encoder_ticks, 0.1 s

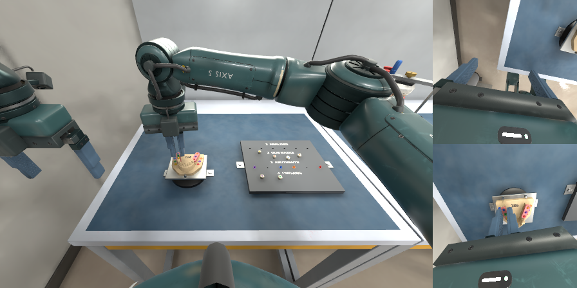R joints 101 -3 -86 76 -79 96 -108, 420 98 72, -1 1 -100, 14 -99 -1, 10. L joints -7 125 26 128 -53 81 -134, 311 277 124, 0 0 -100, 0 -100 0, 110. Torso joints 274. Base. Head 0 40. Camera 114 0 351, 77 0 -64, 0 -100 0
3194,2015,1068,2918,1144,3135,822,10,1963,3467,2344,3508,1444,2966,520,110,274,0,0,2048,2049,2502

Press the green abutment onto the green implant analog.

3194,2015,1068,2918,1144,3135,822,13,1963,3467,2344,3509,1444,2966,520,110,274,0,0,2048,2049,2502
